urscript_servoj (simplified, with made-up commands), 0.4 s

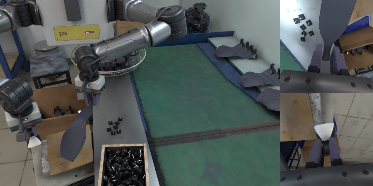R joints 90 32 -102 90 93 -83 37, 559 -163 94, -7 -4 -100, 34 -94 1, 16. L joints 99 25 -106 108 94 -76 56, 467 55 133, 0 0 -100, -44 -90 0, 21. Torso joints 229. Camera 1155 109 677, -78 14 -61, 17 98 1
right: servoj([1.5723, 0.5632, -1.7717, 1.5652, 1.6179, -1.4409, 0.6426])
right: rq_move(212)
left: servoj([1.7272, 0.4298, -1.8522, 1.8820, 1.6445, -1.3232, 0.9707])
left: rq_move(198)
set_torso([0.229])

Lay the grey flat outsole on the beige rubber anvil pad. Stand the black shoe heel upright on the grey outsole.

right: servoj([1.5786, 0.5633, -1.7686, 1.5672, 1.6228, -1.4467, 0.6448])
right: rq_move(221)
left: servoj([1.5979, 0.3259, -1.9258, 1.7742, 1.5236, -1.2276, 0.8638])
left: rq_move(220)
set_torso([0.225])
